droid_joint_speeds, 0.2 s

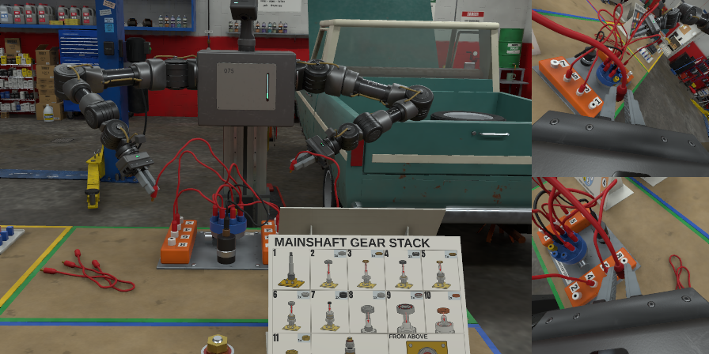R joints 88 65 -109 112 -29 3 -111, 528 -285 220, 36 58 -73, 89 -46 6, 15. L joints 56 73 -91 138 -9 -2 -98, 365 165 262, 28 -87 -40, -81 -44 40, 15. Torso joints 923. Base. Camera 2130 -23 697, -96 5 -26, 4 100 2

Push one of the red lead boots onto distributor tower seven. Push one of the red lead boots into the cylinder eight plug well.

[-0.53, -0.09, 0.04, -0.35, 0.74, 0.20, -0.17, 1.00, -0.46, -0.67, -0.08, 0.09, 0.22, -0.94, -1.59, 1.00, 0.000, 0.000, 0.000, 0.00]
